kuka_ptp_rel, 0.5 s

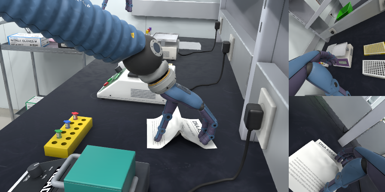R joints 1 119 -17 101 81 -34 59, 645 -767 15, 1 0 -100, 86 -51 1, 95, tips 16 -16 143, 23 95 143, 6 94 143, -11 95 137. L joints 104 13 -67 82 56 -98 60, 842 -83 245, 0 0 -100, -100 0 0, 116, tips 15 27 139, 23 -111 142, 6 -111 142, -10 -112 137. Torso joints 225. Camera 239 -1185 373, 52 75 -40, 83 -56 2

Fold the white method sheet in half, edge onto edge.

R: PTP_REL {A1 -0.11, A2 0.04, A3 0.03, A4 -0.04, A5 0.04, A6 0.07, A7 0.02}
R: GRIP(70.9)
R: SET_thumb({thumb_x 0.3, thumb_y 5.1, thumb_z 0.8})
L: PTP_REL {A1 0.01, A2 -0.07, A3 -0.02, A4 -0.11, A5 -0.01, A6 0.01, A7 -0.03}
